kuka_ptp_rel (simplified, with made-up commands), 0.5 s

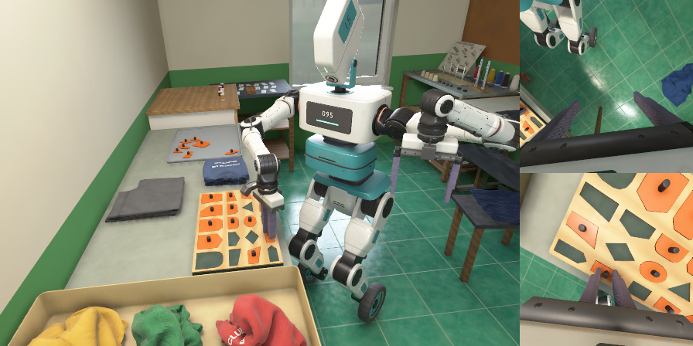R joints 83 -4 -85 54 -98 90 75, 535 43 810, 0 0 -100, -30 -95 0, 27. L joints 162 84 -132 113 -72 115 -129, 320 430 1015, 0 0 -100, -35 94 0, 128. Torso joints 278. Base. Camera 1216 702 1529, -62 -63 -46, -70 72 -4

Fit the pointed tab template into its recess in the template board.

R: PTP_REL {A1 3.63, A2 7.97, A3 2.41, A4 12.48, A5 3.15, A6 5.19, A7 0.55}
L: PTP_REL {A1 0.00, A2 -0.03, A3 0.00, A4 0.03, A5 0.03, A6 -0.02, A7 0.05}
